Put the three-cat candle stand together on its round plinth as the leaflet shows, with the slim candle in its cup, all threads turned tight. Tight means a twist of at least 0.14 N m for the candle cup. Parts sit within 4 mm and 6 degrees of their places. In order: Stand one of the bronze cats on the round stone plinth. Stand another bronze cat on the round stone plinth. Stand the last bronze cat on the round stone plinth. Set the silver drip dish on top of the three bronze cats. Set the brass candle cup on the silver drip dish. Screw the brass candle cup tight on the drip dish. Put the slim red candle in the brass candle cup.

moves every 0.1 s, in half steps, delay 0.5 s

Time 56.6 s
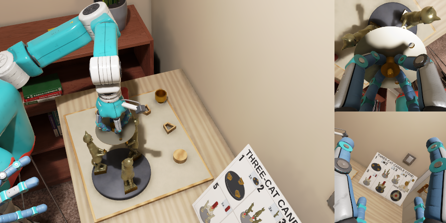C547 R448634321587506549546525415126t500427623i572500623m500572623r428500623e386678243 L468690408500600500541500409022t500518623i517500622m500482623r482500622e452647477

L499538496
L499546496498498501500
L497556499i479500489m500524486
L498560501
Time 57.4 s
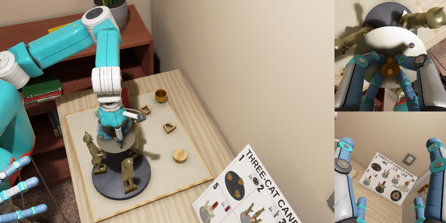C547 R448634321587506549546525415126t500427623i572500623m500572623r428500623e386678243 L468698407500600498542499409022t500518623i517500622m500482623r482500622e454652478

hold
hold
hold
L499494503501500497500
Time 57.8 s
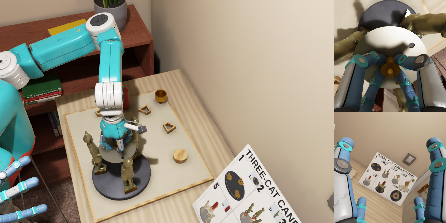C547 R448634321587507549546525415126t500427623i572500623m500572623r428500623e386678243 L468711407500600498543498410022t500518623i517500622m500482623r482500622e455658478

L499492503
L498496501501500497500
L498502501
L498506501
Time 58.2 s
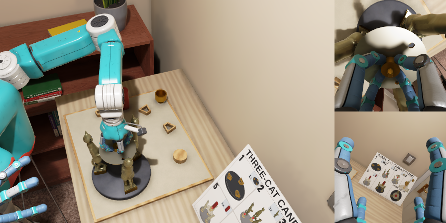C547 R448634321587506549546525415126t500427623i572500623m500572623r428500623e386678243 L468713407500600498543498410022t500518623i517500622m500482623r482500622e455658478

L498506501e501498496
L498506501
L497504499
L498506501
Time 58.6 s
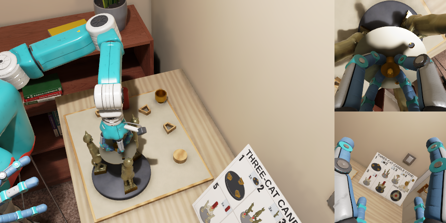C547 R448634321587506549546525415126t500427623i572500623m500572623r428500623e386678243 L468712407501600499543498410022t500518623i517500622m500482623r482500622e455658478

L498506501
L498506501
L498504501
hold
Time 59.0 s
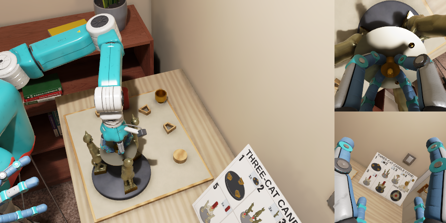C547 R448634321587506549546525415126t500427623i572500623m500572623r428500623e386678243 L468715407501600499543498410022t500518623i517500622m500482623r482500622e455658478

L498496501
hold
hold
hold
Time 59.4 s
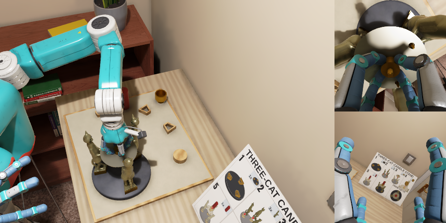C547 R448634321587506549546525415126t500427623i572500623m500572623r428500623e386678243 L468717407502600499543498410022t500518623i517500622m500482623r482500622e455659478

hold
hold
L498494501t500485492i481501490m500522487r520501489
L498496501t500493497i491500496m500510495r510500496
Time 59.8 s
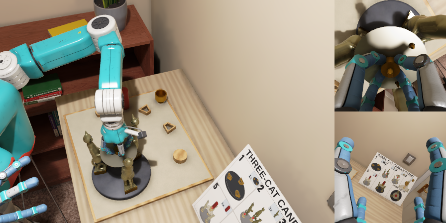C547 R448634321587506549546525415126t500427623i572500623m500572623r428500623e386678243 L468717407501600499543498410022t500518623i517500622m500482623r482500622e455659478

Lt500501500i501500500m500499500r499500500
Lt500502500i502500500m500498500r498500500
Lt500503500i503500500m500497500r497500500
L498492501t500503500i503500500m500497500r497500500
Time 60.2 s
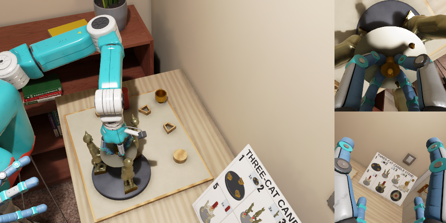C547 R448634321587506549546525415126t500427623i572500623m500572623r428500623e386678243 L468717407501600499543498410022t500518623i517500622m500482623r482500622e455659478

L497476499t500509500i509500500m500491500r491500500
L498456501t500517500i517500500m500483500r483500500
L498430501t500516500i517500500m500483500r484500500
L499410504500498500500r488500500
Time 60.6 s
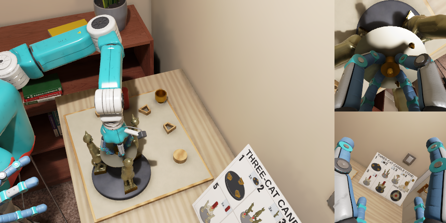C547 R448634321587506549546525415126t500427623i572500623m500572623r428500623e386678243 L468717407502600499543498410026t500520623i519500623m500480623r480500623e455659478

L503406516500492500500
L510408532500486500500
L517422553500478500500
L522440571501474502500
